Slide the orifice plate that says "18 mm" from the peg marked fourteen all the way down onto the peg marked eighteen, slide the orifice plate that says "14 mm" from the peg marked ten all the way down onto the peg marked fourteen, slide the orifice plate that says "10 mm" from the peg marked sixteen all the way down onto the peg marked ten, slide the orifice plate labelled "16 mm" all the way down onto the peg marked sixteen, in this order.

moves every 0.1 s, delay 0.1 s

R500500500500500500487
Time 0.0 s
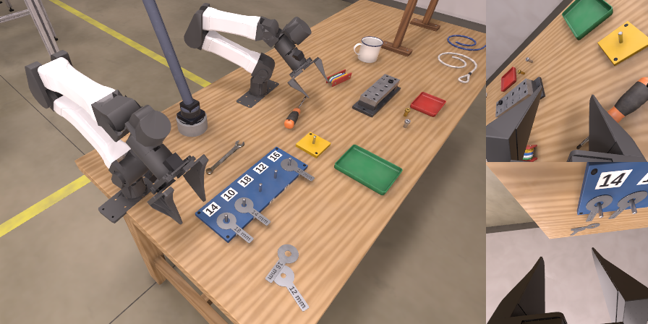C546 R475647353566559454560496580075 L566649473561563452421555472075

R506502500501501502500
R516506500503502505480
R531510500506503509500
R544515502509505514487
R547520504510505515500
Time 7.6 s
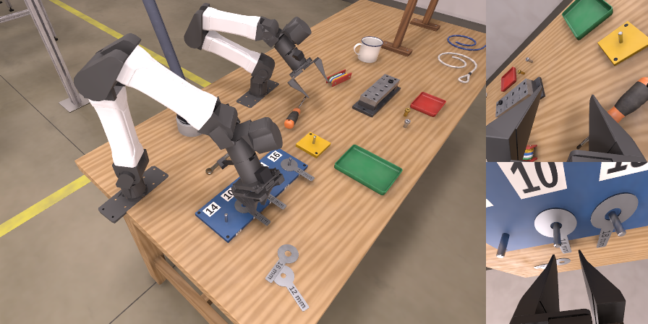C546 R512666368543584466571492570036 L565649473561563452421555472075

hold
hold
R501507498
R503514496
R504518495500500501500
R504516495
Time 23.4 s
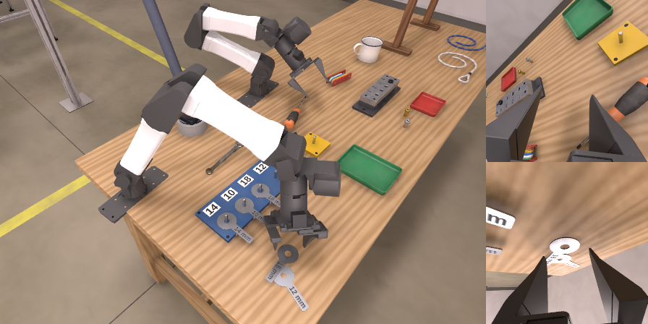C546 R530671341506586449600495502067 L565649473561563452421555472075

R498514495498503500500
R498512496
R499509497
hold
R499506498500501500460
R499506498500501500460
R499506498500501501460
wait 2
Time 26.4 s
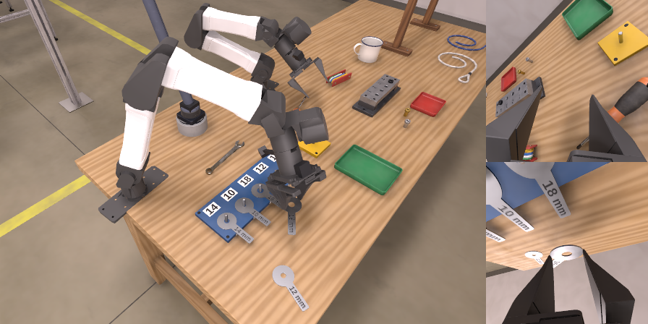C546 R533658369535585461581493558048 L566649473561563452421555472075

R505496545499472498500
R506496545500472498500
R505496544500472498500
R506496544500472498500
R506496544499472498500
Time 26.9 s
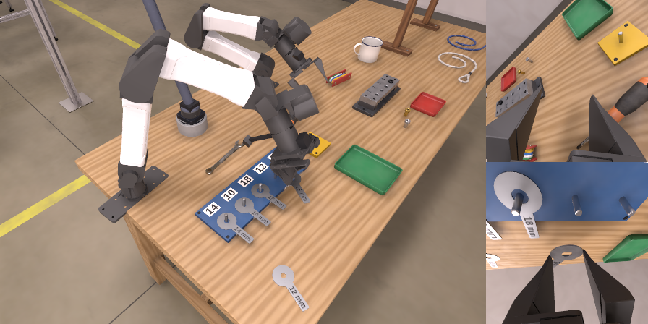C546 R535658390550585481546493589048 L566649473561563452421555472075

R506497544499473498500
R506498539500476498500
R506499533500479498500
R504502525500484499500
R503506519500489499500
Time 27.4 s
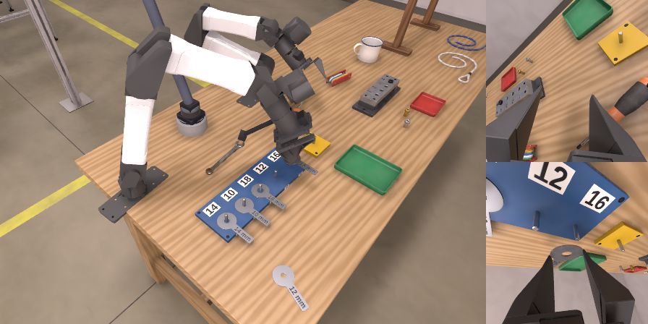C546 R536658409554584502507493600048 L566649473561563452421555472075

R502507512500494499500
R502506506500497499500
R501504503
hold
R500502502500499500500
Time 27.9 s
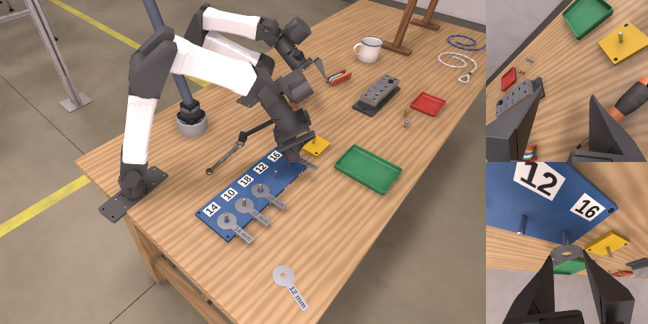C546 R536660413554584506500493600048 L565649473561563452421555472075

hold
R500503501
R500505501500501501500
R499507502500502501500
R500508500500503501500
R500509500500504501500
R502513500
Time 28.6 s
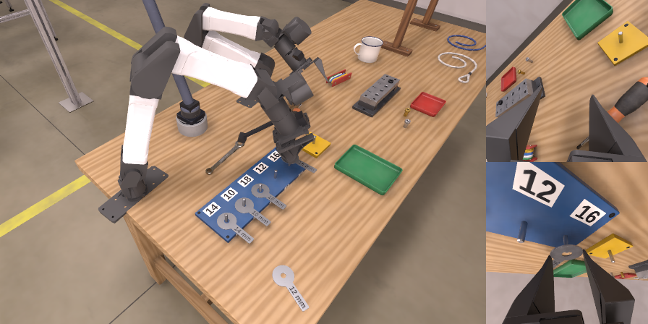C546 R536663412553585505503493600048 L565649473561563452421555472075

R502517500500502500500
R502518501
R502516501
R502512500
R501507500
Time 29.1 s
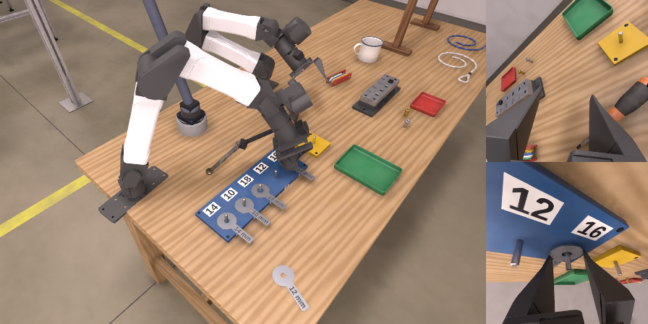C546 R536670412552585503505493600048 L565649473561563452421555472075

R500506501
hold
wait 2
R499506499498499502500
R499506498497498502500
hold
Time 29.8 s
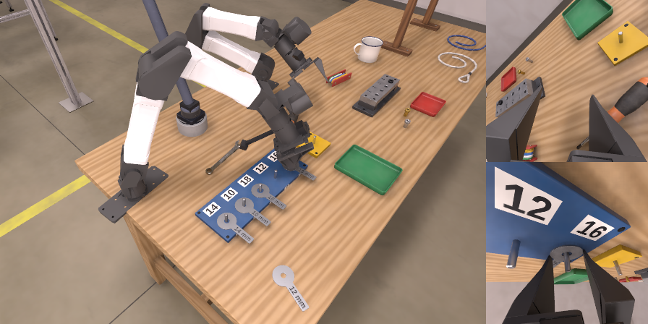C546 R537670413553585504504493600048 L565649473561563452421555472075

R499507498498499502500
hold
R499507499498499502500
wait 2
R499506499
hold
R499507498498498502500
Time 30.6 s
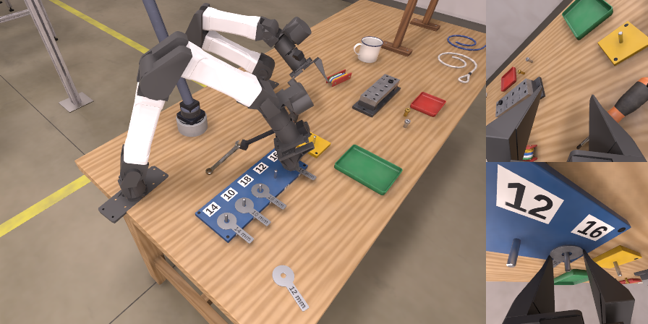C546 R537670413552585504504493600048 L566649473561563452421555472075

hold
hold
R499506499
R500505498
R499506500
hold
R500507498
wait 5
R501508499
R501508499498499500500
hold
hold
R501509499
hold
hold
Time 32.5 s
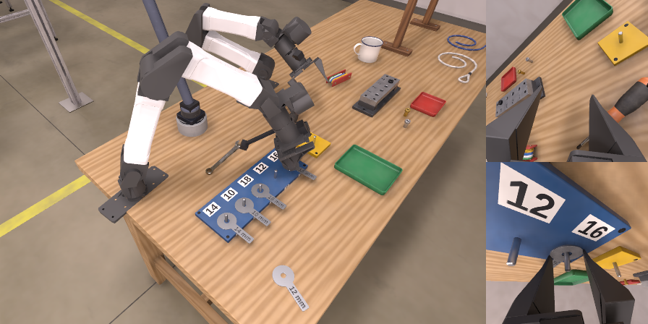C546 R537670413552585504502494600048 L565649473561563452421555472075

R501509499498499501519
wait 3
R500509502
hold
hold
R501495501500499500500
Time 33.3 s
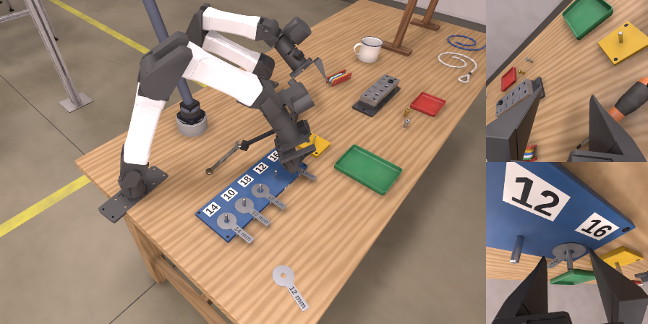C546 R537670412552585502502496600067 L565649473561563452421555472075

R502480499500500499500
R500466501
R498455503500499498500
R491451501
R482455498
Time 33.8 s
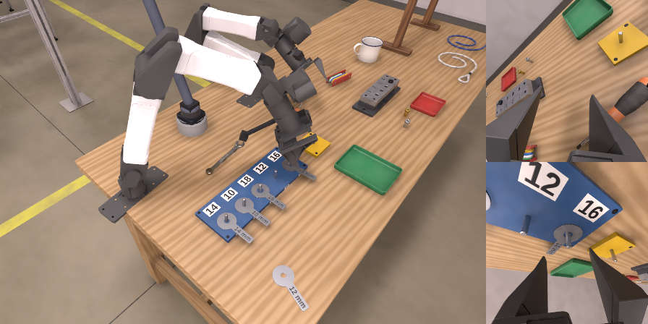C546 R537658412552586502502496600067 L565649473561563452421555472075

R475466495
R474478494500500500500
R476487496
R481491499
R488493498
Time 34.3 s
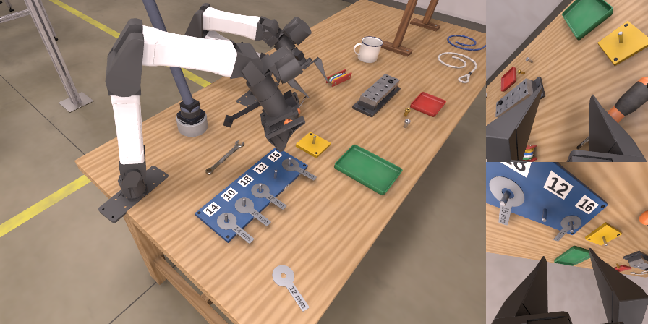C546 R526645410553585503501496600067 L565649473561563452421555472075

R493495498
R496497499
hold
hold
hold
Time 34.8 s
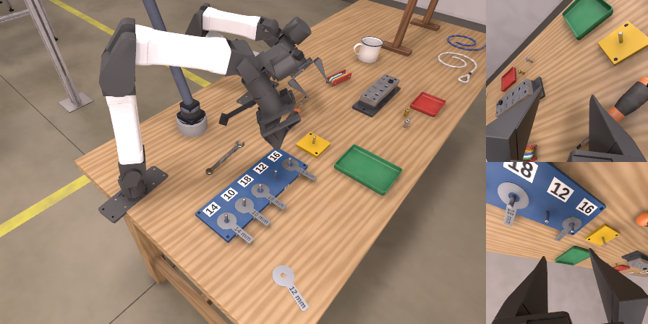C546 R524644409553585503501496600067 L565649473561563452421555472075

hold
hold
hold
hold
hold
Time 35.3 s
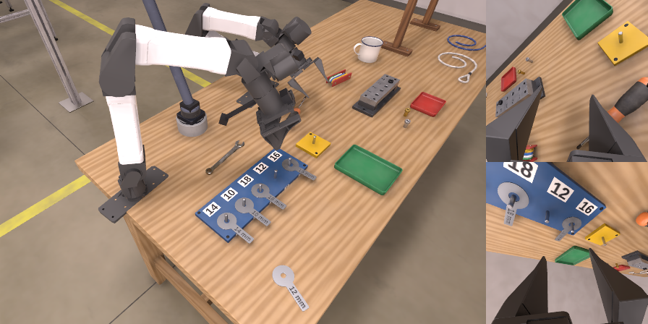C546 R524644409553585503501496600067 L565649473561563452421555472075

done
